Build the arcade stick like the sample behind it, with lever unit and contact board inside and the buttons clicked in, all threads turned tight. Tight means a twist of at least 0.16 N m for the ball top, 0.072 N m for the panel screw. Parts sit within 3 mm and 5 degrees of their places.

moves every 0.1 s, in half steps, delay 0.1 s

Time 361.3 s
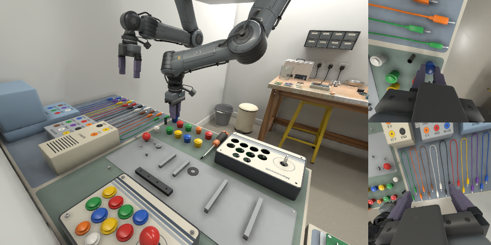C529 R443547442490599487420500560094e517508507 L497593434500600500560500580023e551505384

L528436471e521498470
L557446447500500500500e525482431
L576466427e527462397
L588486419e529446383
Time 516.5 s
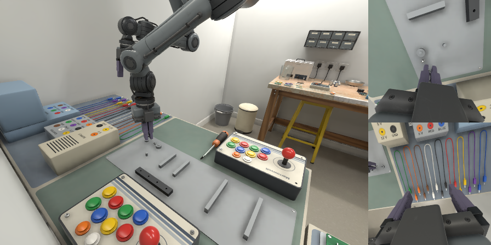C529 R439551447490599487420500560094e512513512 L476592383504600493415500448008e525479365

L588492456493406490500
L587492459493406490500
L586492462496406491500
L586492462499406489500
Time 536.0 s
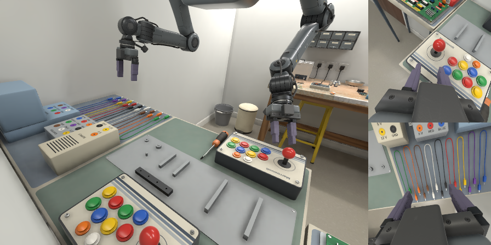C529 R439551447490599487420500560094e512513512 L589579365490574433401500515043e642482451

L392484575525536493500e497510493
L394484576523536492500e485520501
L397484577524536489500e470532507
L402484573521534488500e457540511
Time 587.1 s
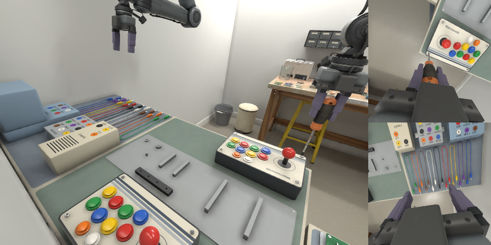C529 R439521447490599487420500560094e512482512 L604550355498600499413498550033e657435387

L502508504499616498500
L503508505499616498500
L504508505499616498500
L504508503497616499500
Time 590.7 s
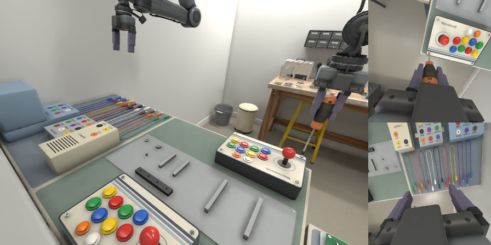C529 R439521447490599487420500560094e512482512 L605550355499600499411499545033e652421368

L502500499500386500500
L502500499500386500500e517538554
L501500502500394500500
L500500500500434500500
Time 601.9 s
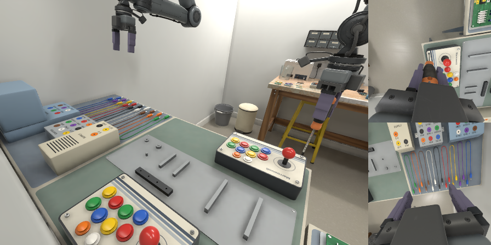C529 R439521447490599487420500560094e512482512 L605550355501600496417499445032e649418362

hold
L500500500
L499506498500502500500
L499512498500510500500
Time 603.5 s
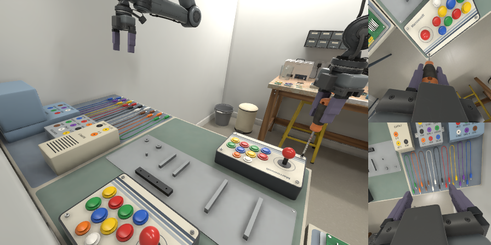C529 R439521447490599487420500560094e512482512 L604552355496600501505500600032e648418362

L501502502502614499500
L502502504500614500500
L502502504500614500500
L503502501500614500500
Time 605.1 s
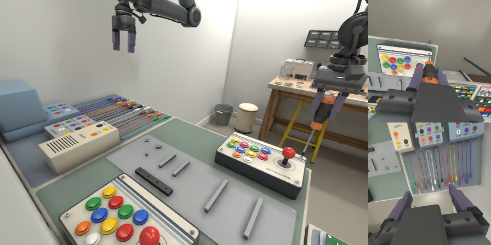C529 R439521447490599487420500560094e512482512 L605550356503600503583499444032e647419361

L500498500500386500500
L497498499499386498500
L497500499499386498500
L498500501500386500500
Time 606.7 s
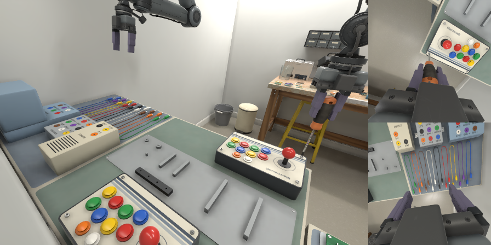C529 R439521447490599487420500560094e512482512 L605550355499600497403499525032e648417360

L502500499498386501500
L500498500500392500500
L500498500500434500500
L500500500500478500500
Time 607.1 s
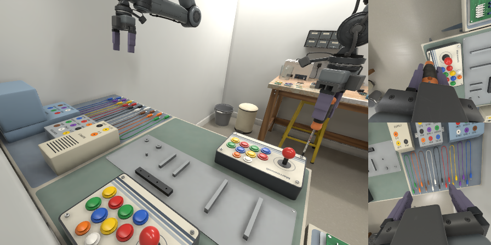C529 R439521447490599487420500560094e512482512 L605550355501600496414499448032e648418361

hold
hold
L500506500
L501512502500510500500e508514512
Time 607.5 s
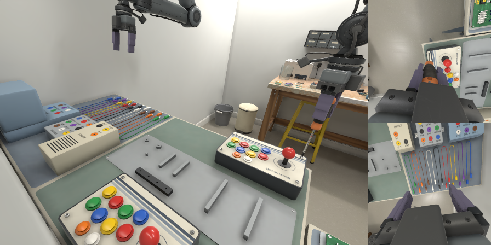C529 R439521447490599487420500560094e512482512 L605550355502600496417499445032e648418361

L500508500500550500500
L498502501501588502500
L497502499500608500500
L496502502500614500500
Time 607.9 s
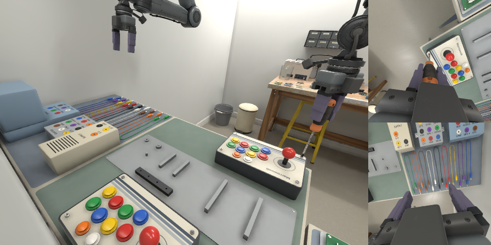C529 R439521447490599487420500560094e512482512 L605552355500600496401499488032e648419362

L498502501502614499500
L498502501502614499500
L499502503500614500500
L499502503500614500500
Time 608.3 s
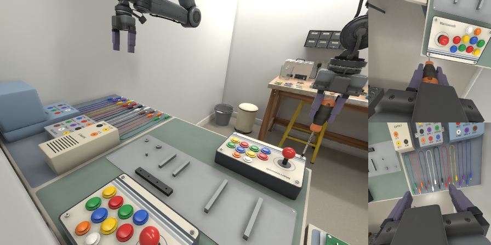C529 R439521447490599487420500560094e512482512 L605552355497600498427500568032e648418361

L499502503500616500500
L499502503500614500500
L499502503500614500500
L499502503500616500500
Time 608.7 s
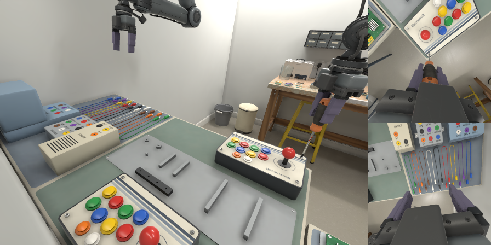C529 R439521447490599487420500560094e512482512 L605552355496600501505499600032e648418361

L501502502500616500500
L501502502500614500500
L501502502500614500500
L501502502500614500500
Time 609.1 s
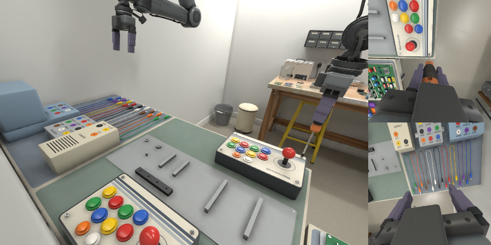C529 R439521447490599487420500560094e512482512 L605552356499600503579499561032e648419361

L503502501500614500500
L502502499500614500500
L502502499500614500500
L502502499500614500500
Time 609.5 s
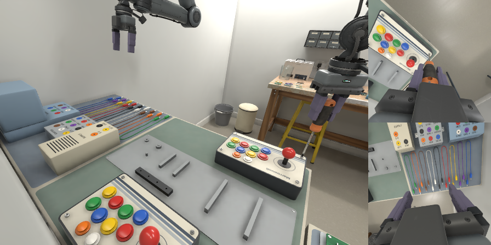C529 R439521447490599487420500560094e512482512 L605552356502600503598499478032e648421361

L502502499500616500500
L500502500500608500500
L500502500500566500500
L500502500500524500500
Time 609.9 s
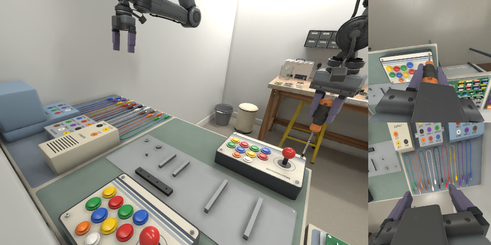C529 R439521447490599487420500560094e512482512 L605552356504600501553499415032e647421361

hold
hold
L500500500
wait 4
L499502498500516500500
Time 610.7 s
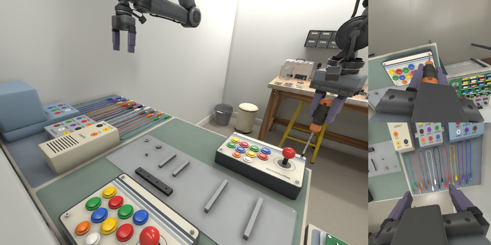C529 R439521447490599487420500560094e512482512 L605552355504600501549499413032e647421361

L499502498500534500500
L499502498501542502500
L499502498501540502500
L499502498500526500500
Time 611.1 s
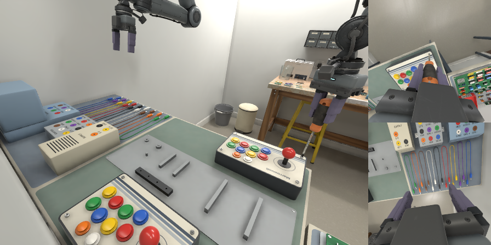C529 R439521447490599487420500560094e512482512 L605552355504600500531499405032e647421361

hold
hold
L500502500498492501500
L500500500498482501500
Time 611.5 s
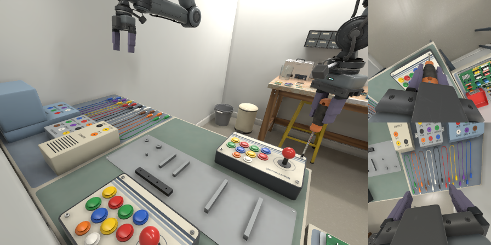C529 R439521447490599487420500560094e512482512 L605552355504600500521500402032e647421361

L500494500500484500500
L497484499500490500500
L496476495500480500500
L494474492500460500500
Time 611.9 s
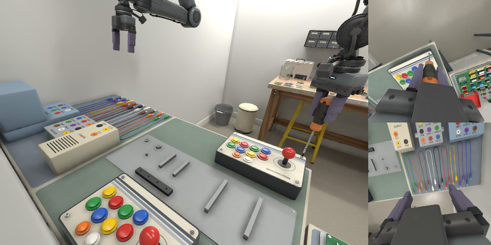C529 R439521447490599487420500560094e512482512 L605550355504600500531499405032e647419360

L489482485500430500500
L484494481500406500500
L483500477500396500500
L481500478500392500500
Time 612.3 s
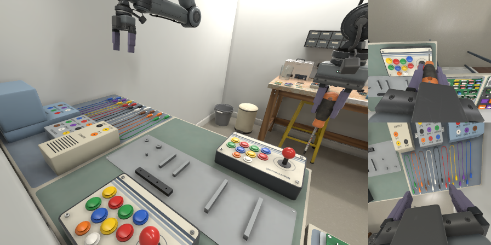C529 R439521447490599487420500560094e512482512 L603547352503600502572499431032e647418360

L483500477499392498500
L481500478500392500500
L480500476500392500500
L482498475500390500500
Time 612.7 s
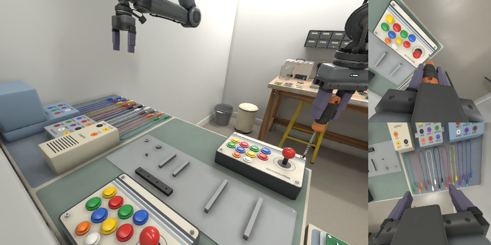C529 R439521447490599487420500560094e512482512 L599547347500600504600499506032e646421360

L483498477500390500500
L483500477499392498500
L482500475500392500500
L482500475500392500500
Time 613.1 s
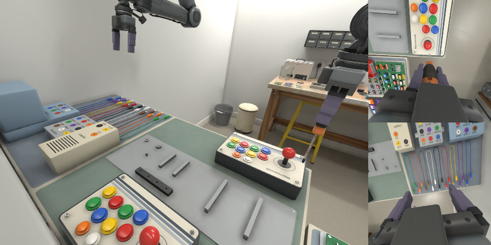C529 R439521447490599487420500560094e512482512 L595546342498600503563499578032e646425361

L484500476500392500500
L483500477500390500500
L484500476500390500500e497534512
L484498475500392500500
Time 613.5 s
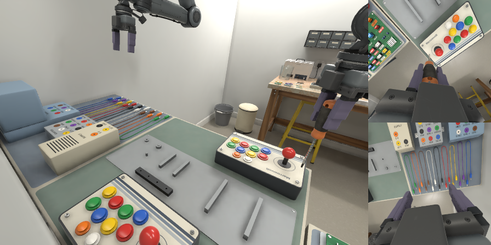C529 R439521447490599487420500560094e512482512 L591547337496600500485499599032e646430362

L483500477500392500500
L484498475500392500500
L484500476500394500500
L485500478500400500500
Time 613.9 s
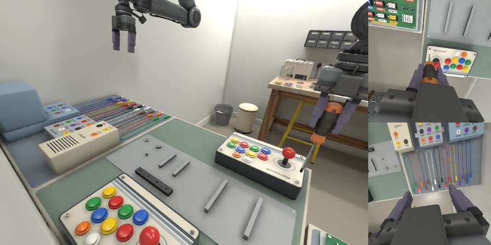C529 R439521447490599487420500560094e512483512 L587546331497600497417499556032e644438365

L488508484500422500500
L493512490500446500500
L497510495500472500500
hold
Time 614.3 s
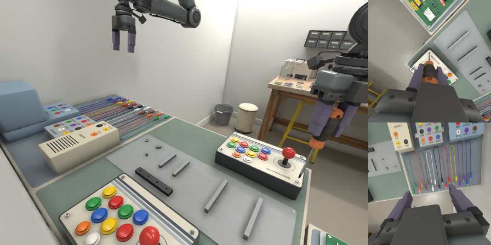C529 R439521447490599487420500560094e512483512 L585548328499600496400499499032e641446367

hold
hold
L500504500500500500500
L500510500
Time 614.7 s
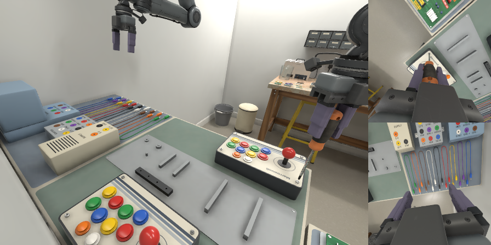C529 R439521447490599487420500560094e512483512 L585549327499600496400499496032e641447368

L500512500
L498510501500508500500
L500506500500548500500
L498506501500592500500
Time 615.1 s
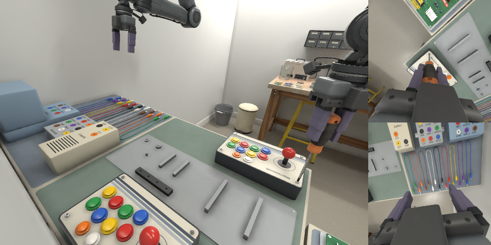C529 R439521447490599487420500560094e512483512 L585551327499600496400499503032e640448368

L498506501498610501500
L498504501500614500500
L498504501500616500500
L499504503500616500500
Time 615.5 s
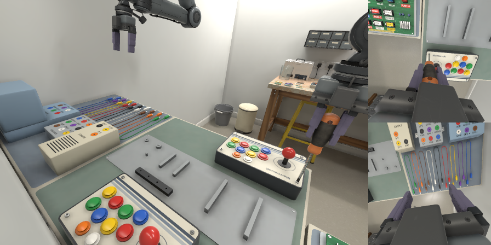C529 R439521447490599487420500560094e512483512 L584551327496600499434498575032e640444364

L500504504498616501500
L502504504498608501500
L501504502500566500500
L500504500500524500500
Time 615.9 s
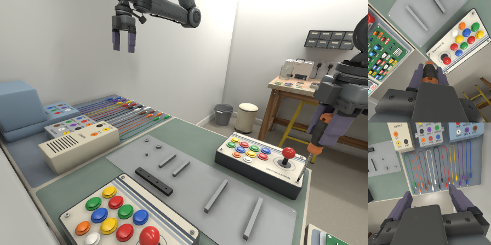C529 R439521447490599487420500560094e512483512 L584551328496600502508498600032e639441361

hold
L501504502
L501504502499508498500
L501504502500548500500
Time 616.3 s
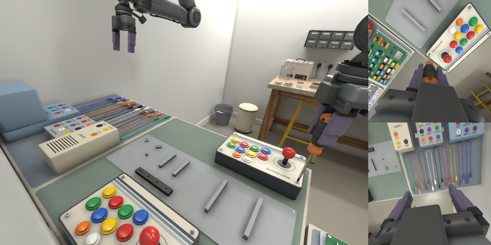C529 R439521447490599487420500560094e512483512 L584551328496600502514498599032e639441360

L501504502500590500500
L502504504498610501500
L502504504498614501500
L503504501500616500500
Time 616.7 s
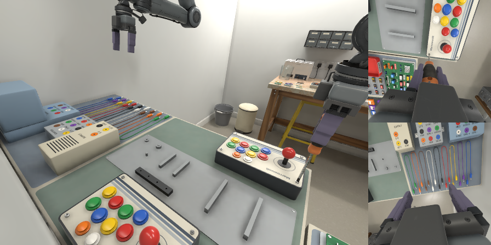C529 R439521447490599487420500560094e512483512 L584551328498600504572499569032e637440359

L503504501500616500500
L503504501498616501500
L503504501498616501500
L502504499498614501500
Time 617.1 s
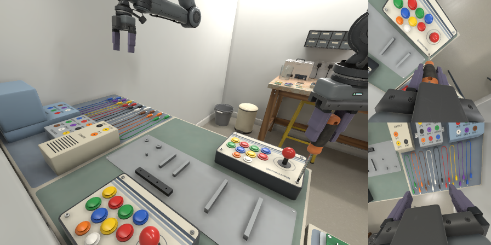C529 R439521447490599487420500560094e512483512 L585551328501600505599499489032e636439356

L502504499498614501500
L502504499498616501500
L501504497498616501500
L501504497498614501500
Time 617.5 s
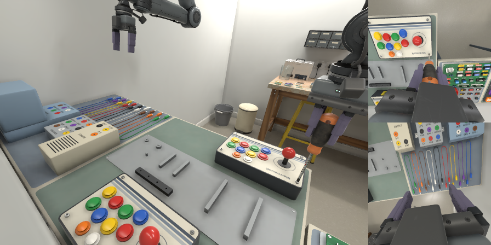C529 R439521447490599487420500560094e512483512 L585551328504600502556499417032e635438355

L499504498498606501500
L499498498498568501500
L500492500498516501500
L500492500500456500500
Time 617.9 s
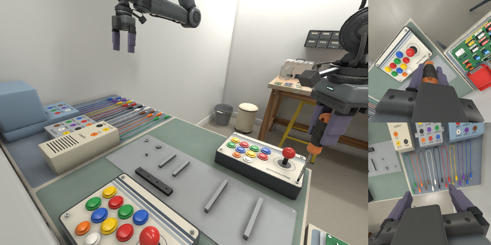C529 R439521447490599487420500560094e512483512 L585551328504600499498499400032e635436354

L500496500500410500500
L499500503500390500500
L499500503499386498500
L498500501499386498500
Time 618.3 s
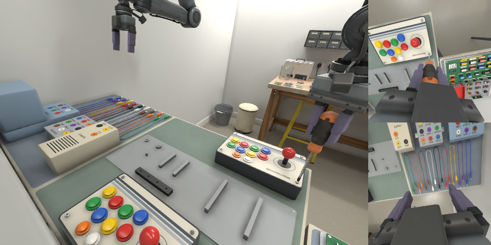C529 R439521447490599487420500560094e512483512 L585550328504600502561499420032e635436354

L500498500500386500500
L500498500500386500500
L497500499500386500500
L497500499500386500500
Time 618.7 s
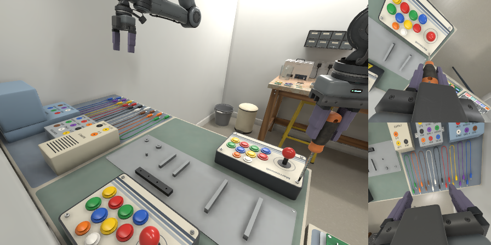C529 R439521447490599487420500560094e512483512 L585550328502600504600499495032e636438356

L498500501500386500500
L500500500500386500500
L497500499500384500500
L499500498500386500500
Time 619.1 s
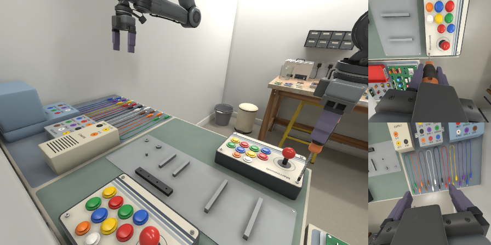C529 R439521447490599487420500560094e512483512 L584550328498600504568499573032e638439358

L499500498500386500500
L499500498500386500500
L499500498500386500500
L499500498500386500500
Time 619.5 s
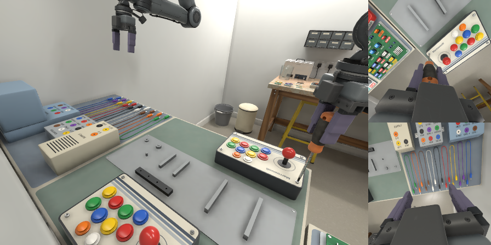C529 R439521447490599487420500560094e512483512 L584550328496600501488499599032e639440360

L502498499500386500500
L502498499500384500500
L502500499500386500500
L500500500500386500500
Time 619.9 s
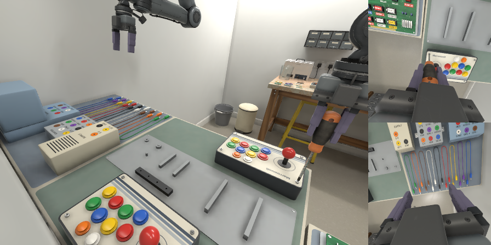C529 R439521447490599487420500560094e512483512 L584550327497600497416499555032e641442363

L502500499500392500500
L502500499500434500500
L500500500500478500500
hold
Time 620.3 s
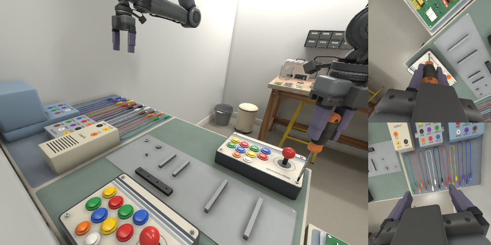C529 R439521447490599487420500560094e512483512 L585550327499600496400499496032e641446366

hold
L500506500
L500512500500510500500
L500508500500550500500
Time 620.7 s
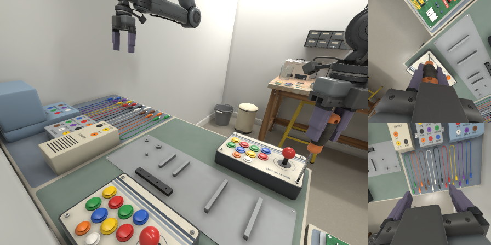C529 R439521447490599487420500560094e512483512 L585551327499600496400499497032e640446366

L498504501501590502500
L498504501501608502500
L498504501500614500500
L499504503500616500500
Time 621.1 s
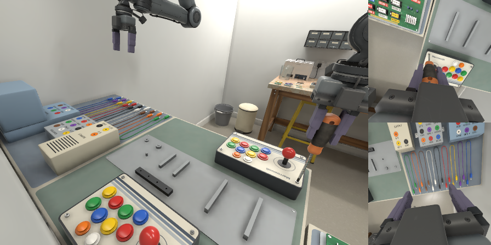C529 R439521447490599487420500560094e512483512 L584551327496600498419498559032e640444364

L499504503500616500500
L500504504500616500500
L500504504498616501500
L502504504498616501500
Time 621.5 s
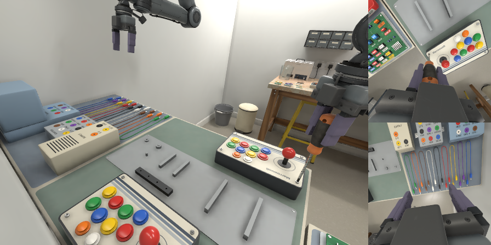C529 R439521447490599487420500560094e512483512 L584551328496600502494498600032e639441361

L501504502500616500500
L501504502500616500500
L501504502498614501500
L503504501498616501500
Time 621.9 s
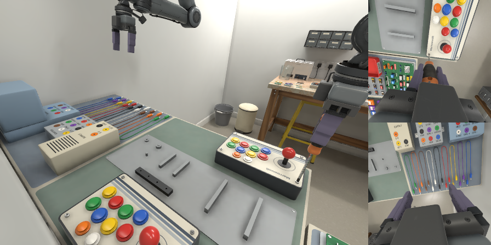C529 R439521447490599487420500560094e512483512 L584551328498600505572498569032e637440358

L503504501498616501500
L503504501498616501500
L502504499498616501500
L502504499498616501500
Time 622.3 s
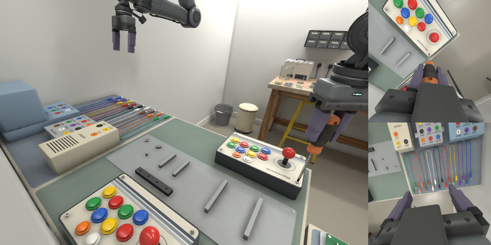C529 R439521447490599487420500560094e512483512 L585551328502600504599499489032e636439356

L502504499498616501500
L502504499498616501500
L501504497498616501500
L501504497498616501500
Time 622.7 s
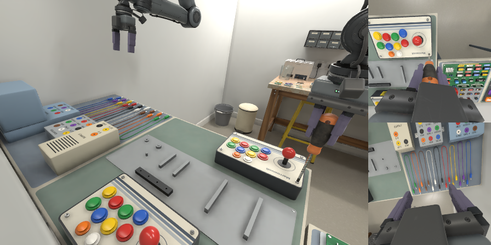C529 R439521447490599487420500560094e512483512 L585551328504600502556499417032e635437354

L499504498500608500500
L499498498500566500500
L500492500498516501500
L500492500498456501500
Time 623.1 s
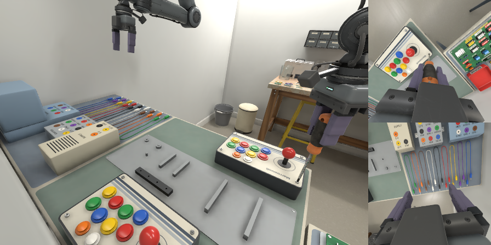C529 R439521447490599487420500560094e512483512 L585551328504600499498499400032e635436353

L501496502500410500500
L499500503500390500500
L498500501500386500500
L498500501500386500500
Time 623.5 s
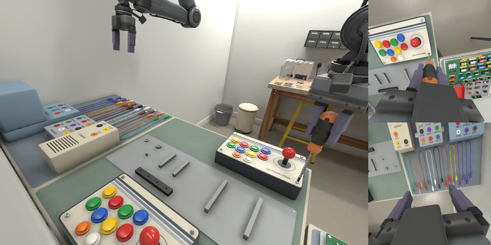C529 R439521447490599487420500560094e512483512 L585550328504600501561499420032e635436354

L500500500500386500500
L500500500500386500500
L498498501500386500500
L498498501500386500500
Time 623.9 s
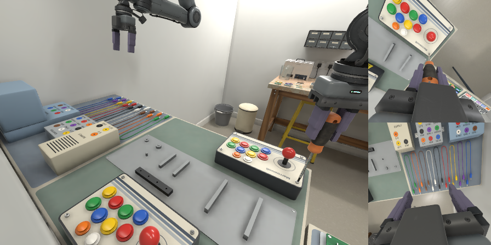C529 R439521447490599487420500560094e512483512 L585550328501600504600499495032e636438355

L500500500500386500500
L499500498502386499500
L497500499502384499500
L497500499499384498500
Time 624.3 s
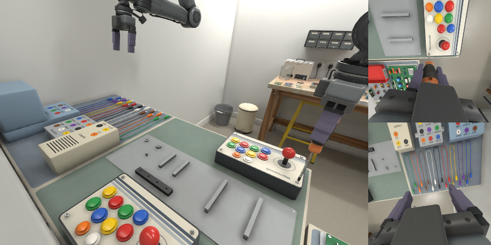C529 R439521447490599487420500560094e512483512 L584550328498600504568498573032e637438357

L499500498499386498500
L499500498500386500500
L499500498500386500500
L500500500500386500500
